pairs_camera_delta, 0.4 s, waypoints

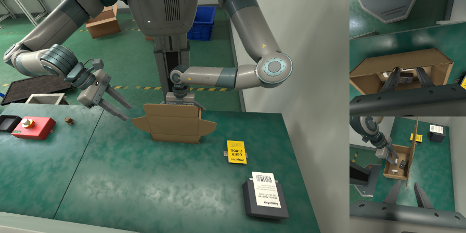R -188 -18 622, 54 54 65, -11 81 -58, 46. L 33 34 826, 4 82 57, 99 4 -14, 52. Base. Camera 1521, -8 -58 -81

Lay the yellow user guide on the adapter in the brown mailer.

R: position x=+0 y=+0 z=+0 | L: position x=-7 y=-52 z=-73 | base forward=+0 left=+0 turn_left=+0.0
